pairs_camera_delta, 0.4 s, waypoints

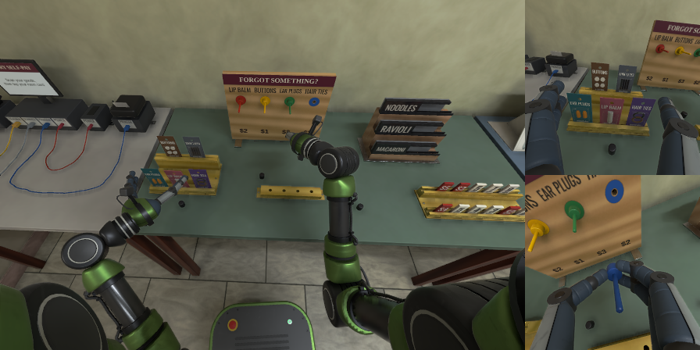R 131 -126 737, 7 -33 94, 95 30 3, 10, tips 0 -14 144, 12 13 146, -12 13 146. L -302 11 637, 4 -69 72, 100 3 -2, 126, tips 0 75 145, 12 -74 147, -12 -74 147. Base. Head -3 54. Camera 703, 0 -59 -81

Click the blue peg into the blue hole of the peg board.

R: position x=+48 y=-80 z=+25 rotation rx=+28.4 ry=+2.1 rz=-0.8 grip=-10 thumb thumb_x=+0 thumb_y=+25 thumb_z=-13 index index_x=+0 index_y=-23 index_z=-12 middle middle_x=+0 middle_y=-23 middle_z=-11 | L: position x=+0 y=+0 z=+0 | base forward=+0 left=+0 turn_left=+0.0
